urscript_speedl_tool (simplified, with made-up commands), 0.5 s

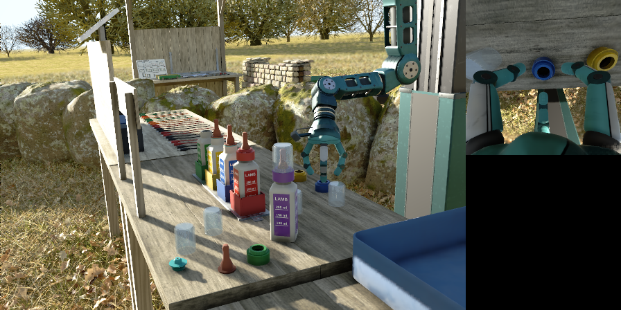R 246 395 1225, 0 100 0, 21 0 98, 69, tips 0 -42 152, 37 21 153, -37 21 153. Base. Camera 1250, -1 26 97, 100 5 0

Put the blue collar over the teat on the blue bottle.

speedl(in_tool([0.002, 0.000, 0.067, -0.01, -0.01, 0.00]), a=5)
rq_move(170)
set_thumb([0.000, 0.020, -0.001])
set_index([-0.016, -0.009, 0.000])
set_middle([0.020, -0.011, 0.000])
set_base([0.000, 0.000, 0.000])
